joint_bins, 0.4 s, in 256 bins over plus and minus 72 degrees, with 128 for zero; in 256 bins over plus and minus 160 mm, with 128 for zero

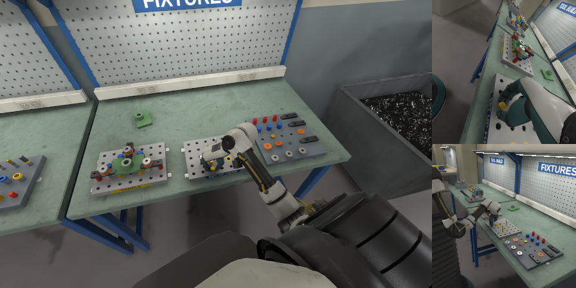R joints 4 21 112 49 -87 -42, 414 -232 900, 0 0 -100, 57 82 0, 13, tips 15 32 124, 24 60 125, 7 61 125, -10 40 65, -21 39 59. Torso joints 437. Base. Head -30 50. Camera 58 -42 1535, 56 -32 -77, -50 -87 0

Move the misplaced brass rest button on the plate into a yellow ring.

128 136 137 131 128 144 0 128 129 128 128 127 128 127 127 128 128 128 126 129 129 127 128 128 128 128 128 128
